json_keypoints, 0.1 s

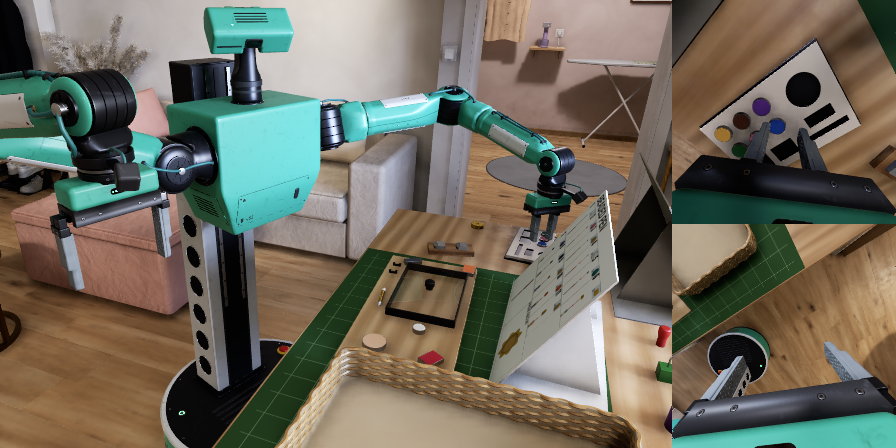R 445 -531 305, 0 0 -100, 0 -100 0, 110. L 624 526 43, 0 -1 -100, -52 -86 1, 39. Base. Camera 1054 -788 624, -61 68 -40, 74 67 1
{"right": {"points": [445.4, -530.8, 425.0, 445.1, -465.8, 305.1, 445.1, -595.8, 305.0]}, "left": {"points": [624.9, 527.2, 163.1, 609.1, 501.3, 43.4, 639.6, 551.7, 42.9]}, "base": [0.0, 0.0, 0.000]}

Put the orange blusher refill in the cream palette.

{"right": {"points": [444.7, -531.3, 424.9, 444.6, -466.2, 305.0, 444.6, -596.2, 304.9]}, "left": {"points": [614.5, 486.9, 178.3, 594.5, 459.8, 58.6, 633.1, 512.6, 58.1]}, "base": [0.2, 0.1, 0.000]}
